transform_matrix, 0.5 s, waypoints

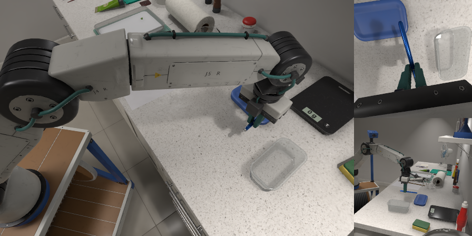R 934 271 113, 0 0 -100, 77 -63 -1, 10. Camera 817 -83 626, -16 53 -83, 98 20 -7
matrix: 0.634 0.773 -0.005 0.934 0.773 -0.634 0.004 0.271 0.000 -0.006 -1.000 0.113; gripper: 0.010

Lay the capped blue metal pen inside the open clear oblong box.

matrix: 0.647 0.762 0.000 0.994 0.762 -0.647 -0.004 0.160 -0.003 0.003 -1.000 0.109; gripper: 0.000
